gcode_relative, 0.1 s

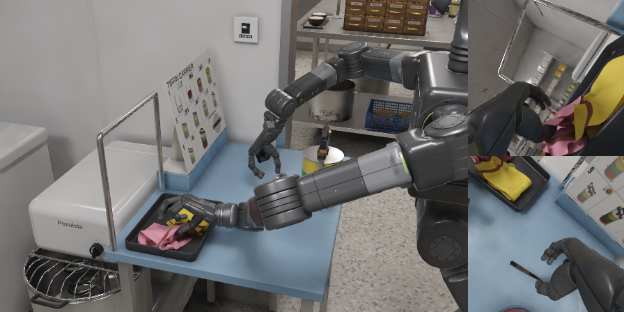R 445 -220 902, -37 0 -93, 93 -1 -37, 39, tips 14 20 124, 24 74 125, 6 74 125, -10 41 66, -22 39 59. L 638 104 887, 74 33 -58, -66 22 -72, 33, tips 15 -23 124, 23 -71 125, 6 -71 125, -10 -41 66, -21 -39 60. Base. Camera 160 1109 1642, 26 -85 -45, -96 -29 0

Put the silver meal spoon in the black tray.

T2 G91 G1 X0.2 Y-0.8 Z0.6 A0.0 B0.0 C0.0 S41.3
T2 M100 (thumb) -0.1 1.5 0.0
T2 M100 (index) 0.0 -1.3 0.0
T2 M100 (middle) 0.0 -1.2 0.0
